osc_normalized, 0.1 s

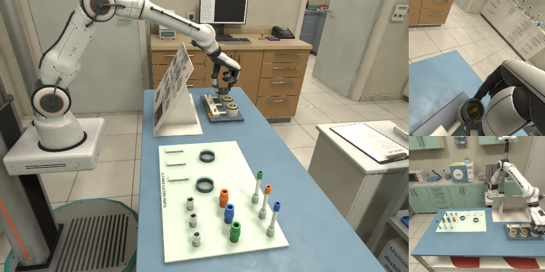R 741 257 71, -1 0 -100, 93 38 -1, 26, tips 21 34 176, 22 100 178, 9 62 92, -14 58 82, -30 58 74. Base. Camera 440 -939 541, 15 84 -52, 99 -16 4

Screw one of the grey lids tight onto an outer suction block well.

[0.000, 0.000, 0.000, -0.007, -0.002, -0.136, 0.84, 0.000, 0.000, 0.000, -0.003, 0.007, 0.001, 0.000, 0.006, -0.006, -0.006, 0.002, -0.006, 0.000, 0.000, 0.000, 0.000, 0.000, 0.000]
